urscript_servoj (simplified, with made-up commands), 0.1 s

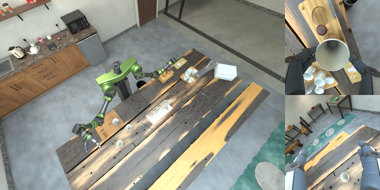R joints 58 71 87 78 -95 107, 578 -655 675, 84 -20 -51, -42 -83 -37, 126, tips 0 -75 146, 12 74 147, -12 74 147. L joints 80 47 76 -38 -103 -125, 123 856 241, 0 0 -100, -87 50 0, 73, tips 0 46 146, 12 -44 147, -12 -44 147. Torso joints 581. Base. Camera 958 -282 1850, -39 24 -89, 62 78 -6
right: servoj([1.0155, 1.2458, 1.5183, 1.3660, -1.6553, 1.8640])
right: rq_move(0)
right: set_thumb([0.000, -0.075, 0.146])
right: set_index([0.012, 0.074, 0.147])
right: set_middle([-0.012, 0.074, 0.147])
left: servoj([1.4011, 0.8142, 1.3200, -0.6681, -1.7962, -2.1879])
left: rq_move(107)
left: set_thumb([0.000, 0.046, 0.146])
left: set_index([0.012, -0.044, 0.147])
left: set_middle([-0.012, -0.044, 0.147])
set_torso([0.581])
set_base([0.000, 0.000, 0.0000])

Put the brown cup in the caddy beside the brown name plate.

left: servoj([1.4003, 0.8047, 1.3211, -0.6669, -1.7901, -2.1820])
left: rq_move(113)
left: set_thumb([0.000, 0.044, 0.146])
left: set_index([0.012, -0.043, 0.147])
left: set_middle([-0.012, -0.042, 0.147])
set_base([0.000, 0.000, -0.0001])
